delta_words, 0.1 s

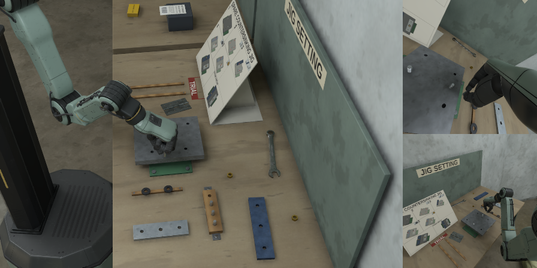R -119 1124 1079, 1 100 -1, 100 -1 -8, 0, tips 20 45 148, 22 68 150, 8 54 76, -14 51 67. Base. Camera 1223, 0 70 72, 100 0 0

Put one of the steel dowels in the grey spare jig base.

R left 33 down 1 away 27 cw 6 tipleft 1t501511497i501490497m500499500r500500500
